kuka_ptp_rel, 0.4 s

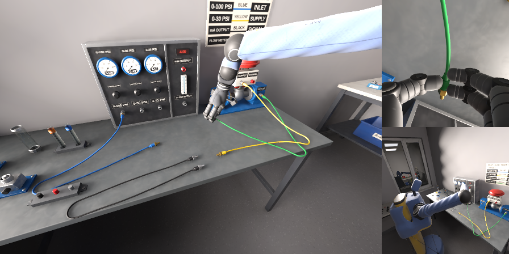R joints 122 37 -117 107 -64 16 24, 797 -160 99, 16 15 -98, -72 70 -1, 6, tips 0 -16 159, 15 12 159, -15 13 162. Torso joints 555. Base. Head -3 36. Camera 144 -10 522, 80 -4 -59, -5 -100 0

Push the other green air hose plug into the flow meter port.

PTP_REL {A1 -1.74, A2 -9.59, A3 2.99, A4 -5.21, A5 -2.54, A6 -0.98, A7 20.26}
GRIP(0.0)
SET_middle({middle_x 0.0, middle_y -1.1, middle_z -0.2})
